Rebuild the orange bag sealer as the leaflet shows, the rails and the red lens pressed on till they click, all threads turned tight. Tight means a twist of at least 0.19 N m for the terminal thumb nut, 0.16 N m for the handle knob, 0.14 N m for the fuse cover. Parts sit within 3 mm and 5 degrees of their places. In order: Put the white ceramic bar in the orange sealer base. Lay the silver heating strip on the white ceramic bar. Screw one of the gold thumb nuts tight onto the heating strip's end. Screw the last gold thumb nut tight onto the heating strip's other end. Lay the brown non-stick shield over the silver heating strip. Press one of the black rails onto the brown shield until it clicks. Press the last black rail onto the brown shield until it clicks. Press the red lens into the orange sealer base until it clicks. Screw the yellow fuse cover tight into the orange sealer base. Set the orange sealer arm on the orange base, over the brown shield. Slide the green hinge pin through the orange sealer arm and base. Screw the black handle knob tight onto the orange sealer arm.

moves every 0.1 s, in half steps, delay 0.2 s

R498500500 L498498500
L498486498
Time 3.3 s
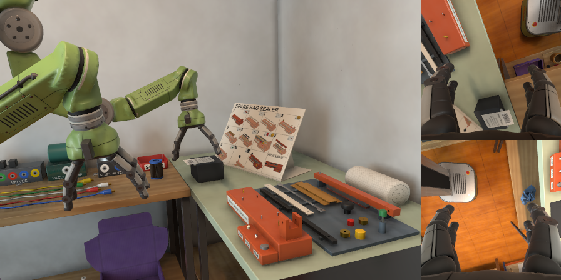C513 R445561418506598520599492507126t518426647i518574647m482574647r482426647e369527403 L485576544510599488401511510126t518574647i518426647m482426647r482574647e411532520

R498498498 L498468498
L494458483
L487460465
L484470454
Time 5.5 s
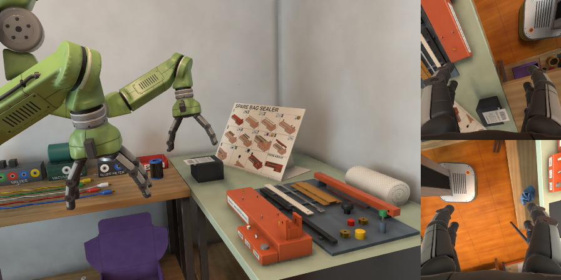C513 R447560418506598520599492508126t518426647i518574647m482574647r482426647e372527403 L483565535510599488401511509126t518574647i518426647m482426647r482574647e410530516

B534499510
B539498511
B543498513
B546499514
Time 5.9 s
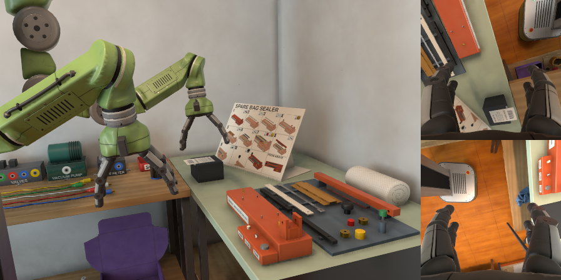C513 R462561421506598521599492511126t518426647i518574647m482574647r482426647e385527403 L495565538510599488401511506126t518574647i518426647m482426647r482574647e420530517

B550499515
B553498515
B556498516
B557498517
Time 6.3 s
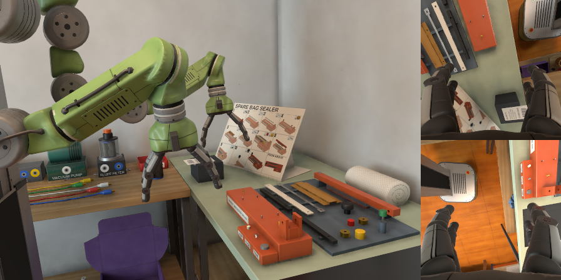C513 R485561425505598521599492515126t518426647i518574647m482574647r482426647e407527405 L512565544510599489401511502126t518574647i518426647m482426647r482574647e438530519

B558498518
B558498517
B558499517
B557499517
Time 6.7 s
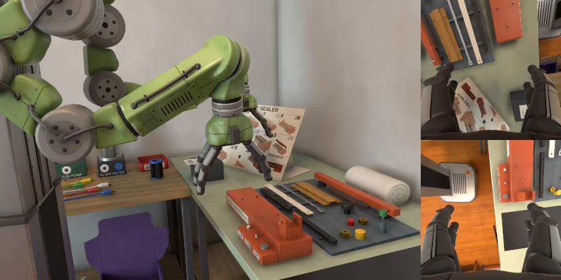C513 R512561432503598521598492520126t518426647i518574647m482574647r482426647e435527407 L533565552511599489401511497126t518574647i518426647m482426647r482574647e459530524

B554498516
B551498515
B549498514
B545498513
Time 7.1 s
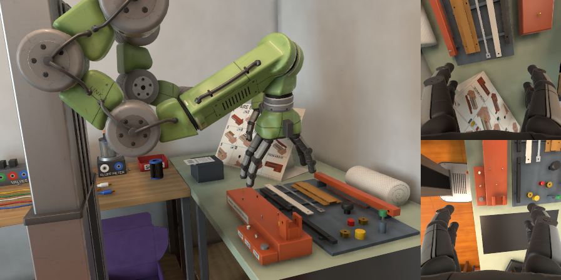C513 R538561440502598521597492525126t518426647i518574647m482574647r482426647e462527412 L552566562511599490401510492126t518574647i518426647m482426647r482574647e481530529

B540499512
B535499511
B531499509
B525499508
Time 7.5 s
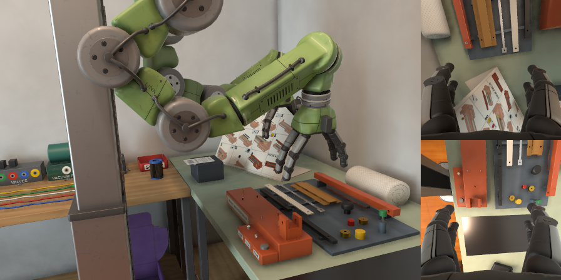C513 R557561447501598521595493529126t518426647i518574647m482574647r482426647e484527416 L567566569512599490401510488126t518574647i518426647m482426647r482574647e497530534

B519499506
B512499504
B506500501
hold
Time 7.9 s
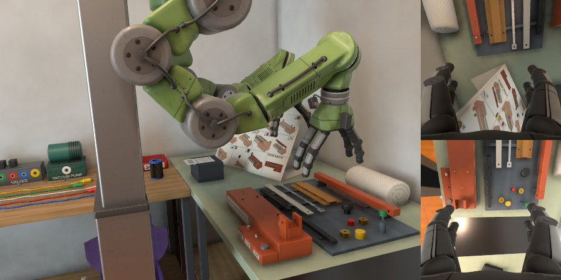C513 R567561451501598521595493531126t518426647i518574647m482574647r482426647e496527419 L574566573512599491402510486126t518574647i518426647m482426647r482574647e507530537

hold
hold
hold
hold
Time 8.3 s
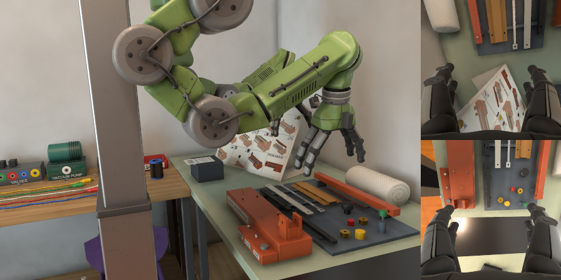C513 R567561452501598521595492531126t518426647i518574647m482574647r482426647e497527419 L575565574512599491402511486126t518574647i518426647m482426647r482574647e508530538

R497502503501494496500t500503500i500497500m500497500r500503500
R488502509503486491500t500509500i500491500m500491500r500509500
R483502513503478486500t500512500i500488500m500488500r500511500e481526493 Le500498500
R480502516502474482500t500510500i500489500m500489500r500511500
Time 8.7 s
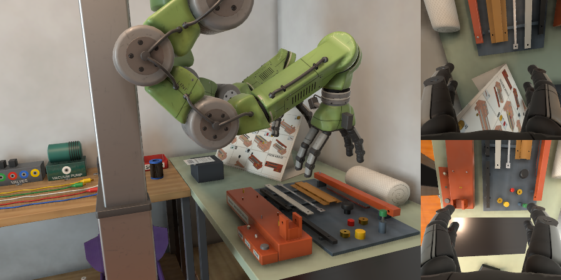C513 R568561452502598522594491533126t518427647i518573647m482573647r482427647e497528419 L576565574512599491402511486126t518574647i518426647m482426647r482574647e508530538

R476504519503472480500t500507500i500490500m500490500r500511500
R478506520503470480500t500505500i500489500m500489500r500511500
R480506521503470480500t500505500i500489500m500489500r500511500
R480506521501470479500t500506500i500489500m500489500r500511500
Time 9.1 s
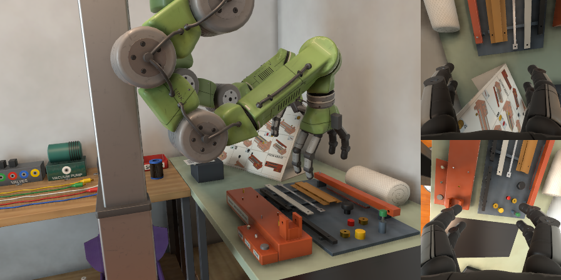C513 R563562457511596525582477552099t518442647i518557647m482557647r482444647e492533417 L575565574512599491402511486126t518574647i518426647m482426647r482574647e508529538

R478506520499470478500t500507500i500489500m500489500r500511500
R478506520499470478500t500508500i500489500m500489500r500511500
R478504520499470478500t500509500i500489500m500489500r500511500
R478504520499472478500t500509500i500488500m500488500r500512500
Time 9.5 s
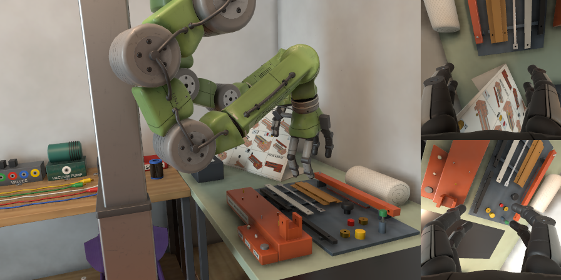C513 R560563462520594529563465569078t518449647i518543647m482543647r482457647e485536412 L575565574512599491402511486126t518574647i518426647m482426647r482574647e508529538

R478506520497472478500t500509500i500488500m500488500r500512500
R480506521497472478500t500510500i500487500m500487500r500513500
R482506521497470480500t500512499i500494499m500494499r500506499
R484506522494470481500t500512499i500494499m500494499r500506499
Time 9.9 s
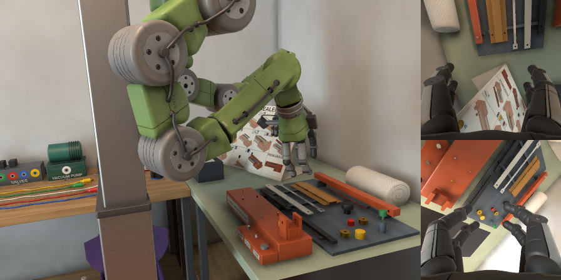C513 R555565467529590532540458581052t518461647i518529647m482529647r482471647e480537405 L575565574512599491402511486126t518574647i518426647m482426647r482574647e508529538

R485506524493468483500t500512500
R487506525493468485500t500504499i500491498m500491498r500509498
R491504526492468487500t500501500i500499500m500499500r500501500
R493506525491466488500t500501500
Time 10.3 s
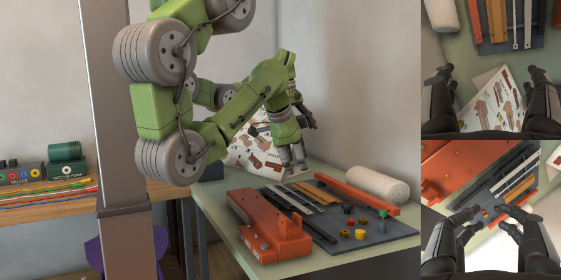C513 R553566472534587536513458590030t518476647i518522646m482522646r482479646e481538398 L575565574512599491402511486126t518574647i518426647m482426647r482574647e508529538

R495506526491466488500t500510498i500490497m500490497r500510497
R495504528491466488500t500501501i500501501m500501501r500499501
R493504525491466488500t500502499i500497499m500497499r500503499
R493506525491466488500t500498501i500506502m500506502r500494502
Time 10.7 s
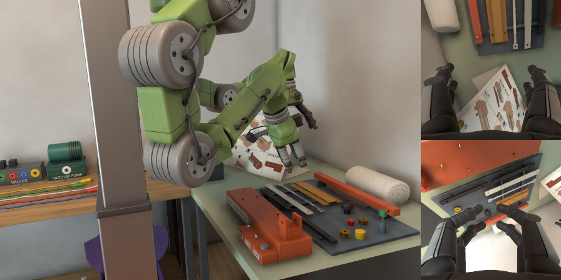C513 R551568478532587538486465592018t518481645i518515645m482515645r482485645e484539398 L575565574512599491402511486126t518574647i518426647m482426647r482574647e508529538

R495506526491468488500
R495506526491468488500
R495504526491466488500
R493504525492466487500
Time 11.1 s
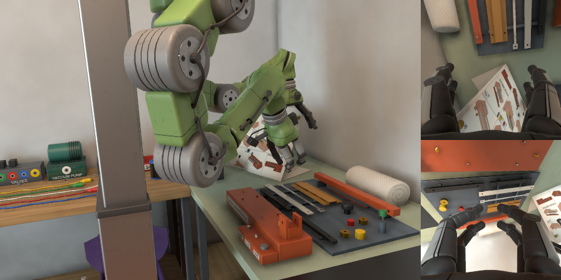C513 R551569485530587540460474588024t518480646i518520647m482520647r482480647e488540401 L575565574512599491402511486126t518574647i518426647m482426647r482574647e508529538

R493506527492466487500
R493506525493470489500
R497502514496482494500
R499498504499494497500
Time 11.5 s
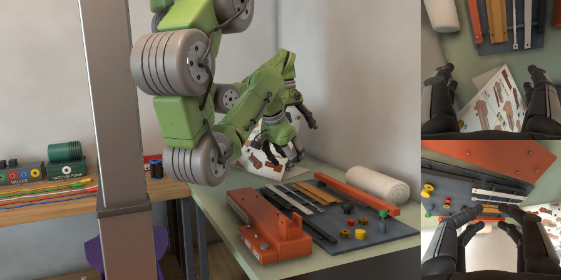C513 R550570491528587541437484576025t518479646i518520647m482521647r482480647e492541403 L575565574512599491402511486126t518574647i518426647m482426647r482574647e508529538

hold
hold
hold
R499500497
R499502504497492497500
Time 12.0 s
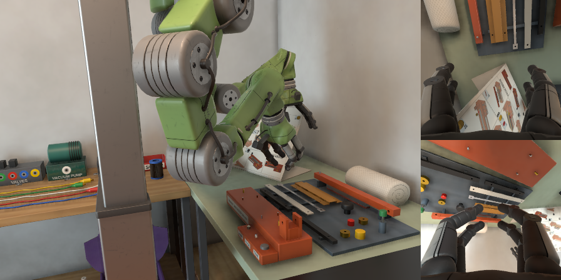C513 R549570492527587542433486573025t518479646i518521647m482521647r482480647e493541405 L575565574512599491402511486126t518574647i518426647m482426647r482574647e508529538

R497506516494478492500
R498510525491470490500
R501516528486468491500
R503520529484468492500
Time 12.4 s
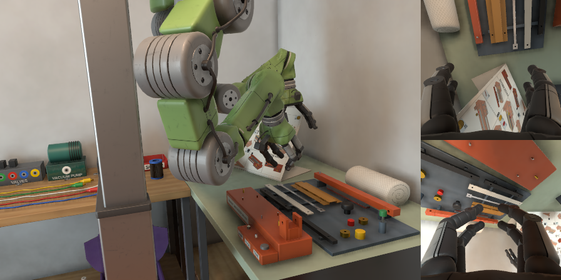C513 R549572494526587542425491565025t518479646i518521647m482521647r482480647e494541406 L575565574512599491402511486126t518574647i518426647m482426647r482574647e508529538

R505522527481468493500
R508526526480470495500
R510528527480470497500
R510530525479470499500
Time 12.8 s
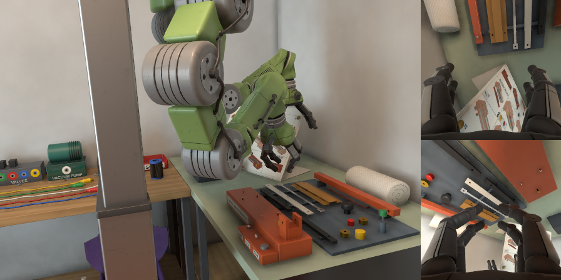C513 R550577501521591536411503545025t518479646i518521647m482521647r482480647e499542413 L575565574512599491402511486126t518574647i518426647m482426647r482574647e508529538

R510532525479470499500
R510530525481470500500
R510530525482470502500
R510530525482470504500
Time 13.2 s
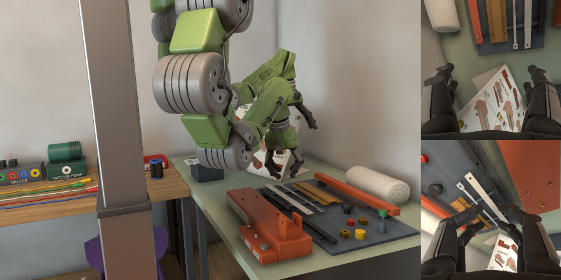C513 R553584507515596525403509522025t518479646i518521647m482521647r482480647e505541424 L575565574512599491402511486126t518574647i518426647m482426647r482574647e508529538

R510530525482470504500
R510530527482468502500
R510530527483468505500
R510530525485470505500
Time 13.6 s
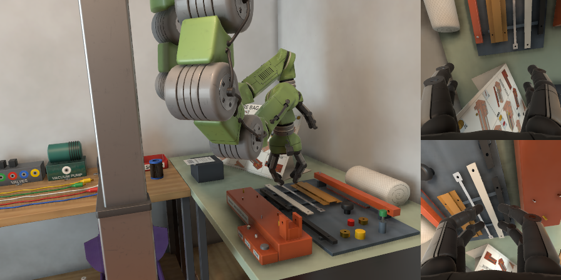C513 R555591512508599513400508498025t518479646i518521647m482521647r482480647e512540436 L575565574512599491402511486126t518574647i518426647m482426647r482574647e508529538

R511530523485470505500
R507528517490476505500
R504526508495486502500
R502524501497494501500
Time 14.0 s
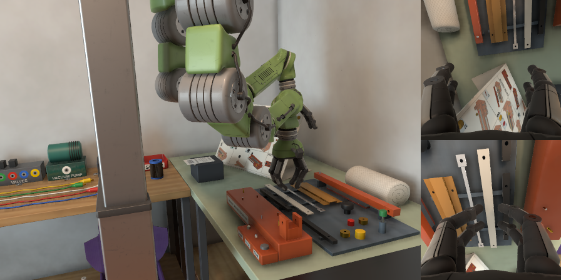C513 R558598518501600502404502474025t518479646i518521647m482521647r482480647e518537448 L575565574512599491402511486126t518574647i518426647m482426647r482574647e508529538

R500514500
R499506497
R499502497
hold
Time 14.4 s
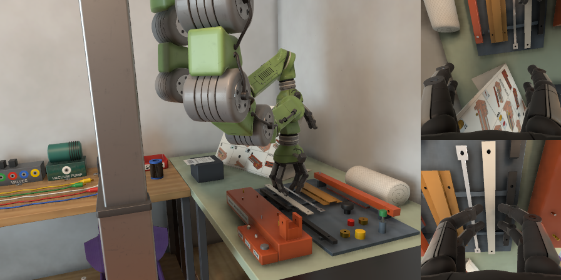C513 R558603519500600500405500469025t518479646i518521647m482521647r482480647e520536452 L575565574512599491402511486126t518574647i518426647m482426647r482574647e508529538

hold
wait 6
R497498497
hold
R498498495
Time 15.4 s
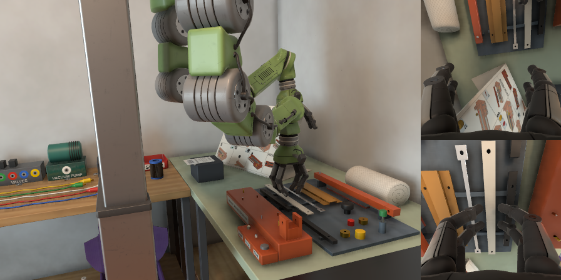C513 R558603519500600500405500470025t518479646i518521647m482521647r482480647e520537451 L575565574512599491402511486126t518574647i518426647m482426647r482574647e508529538

hold
hold
R501508498
R501520498
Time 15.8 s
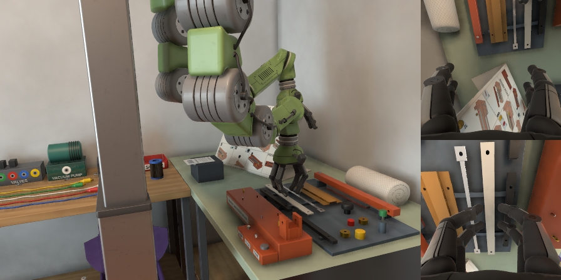C513 R558603518500600500405500470025t518479646i518521647m482521647r482480647e520537451 L575565574512599491402511486126t518574647i518426647m482426647r482574647e508529538

R501524496
R501520498
R499518497
R499516497
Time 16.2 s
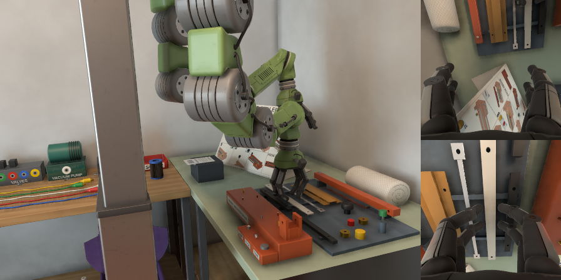C513 R558607518500600500405500470025t518479646i518521647m482521647r482480647e520538451 L575565574512599491402511486126t518574647i518426647m482426647r482574647e508529538

R499510497
hold
hold
Rt500503500i500497500m500497500r500503500
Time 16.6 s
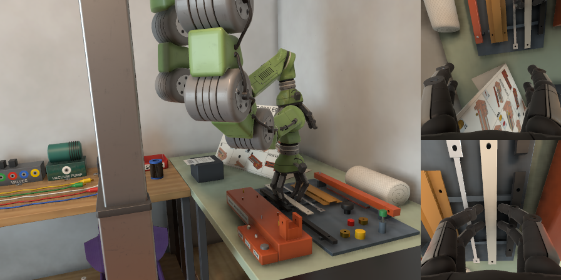C513 R559610518500600500405500470025t518479646i518520647m482520647r482480647e521539451 L575565574512599491402511486126t518574647i518426647m482426647r482574647e508529538

Rt500505500i500495500m500495500r500505500
Rt500505500i500495500m500495500r500505500
Rt500499500i500499500m500499500r500502500
Rt500505498i500492497m500492497r500508497
Rt500510496i500484494m500485494r500515494
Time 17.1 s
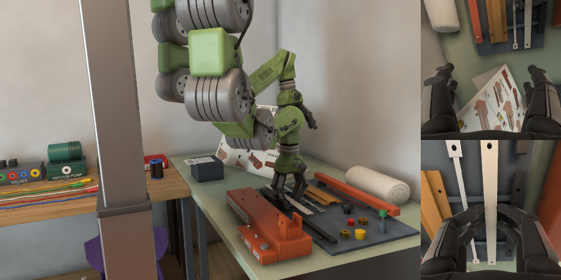C513 R558610518500600500405500470020t518483647i518518647m482518647r482482647e521539451 L575565574512599491402511486126t518574647i518426647m482426647r482574647e508529538

R499496497t500514494i500480491m500480491r500521491
R497482497
R494464494501498498500
R482454479503500492500
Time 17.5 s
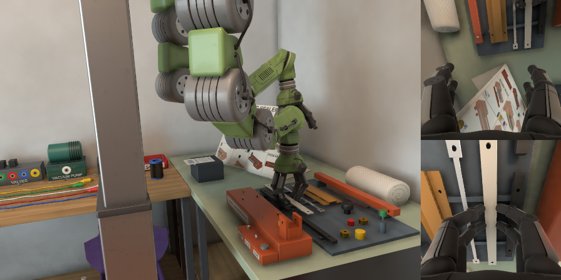C513 R558610518500600500405500470017t518483646i518516646m482516646r482484646e520539451 L575565574512599491402511486126t518574647i518426647m482426647r482574647e508529538

R467452461503502484500
R448452442505502480500
R437456427504502482500
R431468419503502491500
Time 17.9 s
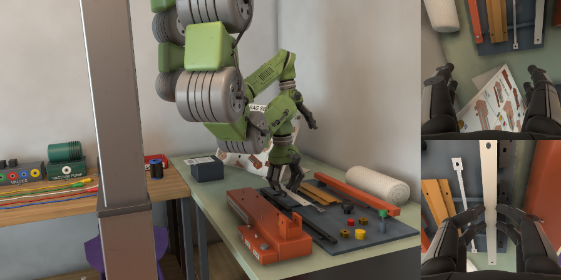C513 R554600513508600502405509470017t518483646i518516646m482516646r482484646e515539444 L575566574512599490402511486126t518574647i518426647m482426647r482574647e508529538

R432482417500502500500e461490412 Le502502501
R433488419495502513500
R440492428492502523500
R460506450493502521500
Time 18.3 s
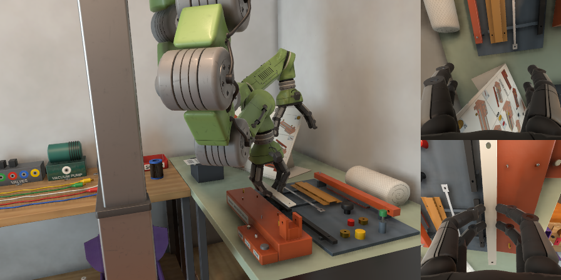C513 R539594495513599504405514472017t518484646i518516646m482516646r482484646e504539423 L575565574512599491402511486126t518574647i518426647m482426647r482574647e508529538

R480516474495502513500
R488516487
R492510493499500504500
hold
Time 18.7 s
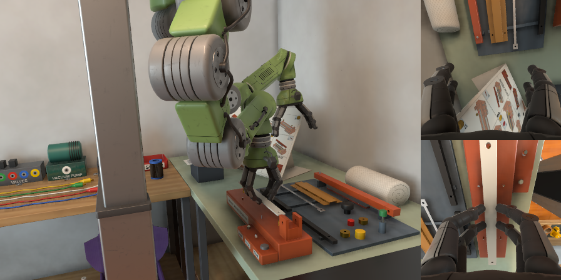C513 R531595486501600500404501473017t518484646i518516646m482516646r482484646e501537415 L575565574512599491402511486126t518574647i518426647m482426647r482574647e508530538

hold
R499500497
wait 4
R501504498
R504510499
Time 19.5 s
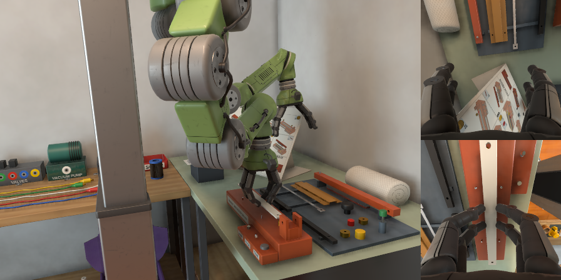C513 R531596486500600500404500473017t518484646i518516646m482516646r482484646e501538415 L575565574512599491402511486126t518574647i518426647m482426647r482574647e508530538

R503510499501502498500
R501510498
R499510497
R499510497
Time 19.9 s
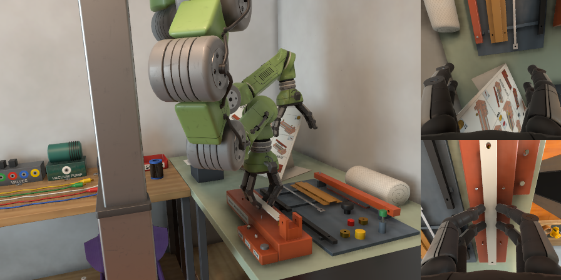C513 R532598486500600500404500473017t518484646i518516646m482516646r482484646e501538415 L575565574512599491402511486126t518574647i518426647m482426647r482574647e508530538

R499508497
R498508499
hold
hold
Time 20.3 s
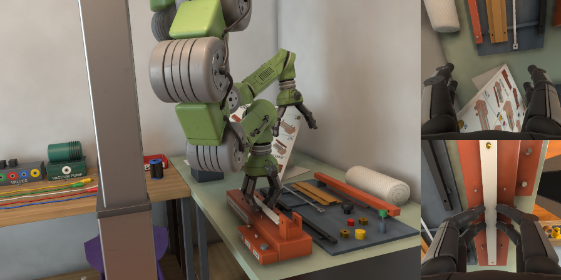C513 R532601485500600500404500473017t518484646i518516646m482516646r482484646e501539415 L575565574512599491402511486126t518574647i518426647m482426647r482574647e508530538

R499500497
hold
Rt500510497i500486495m500486495r500515494
Rt500503499i500495499m500495499r500505499
Rt500499500i500501500m500501500r500499500
Ri500501500m500501500r500499500
Rt500499500i500502500m500502500r500498500
Rt500498500i500502500m500502500r500498500
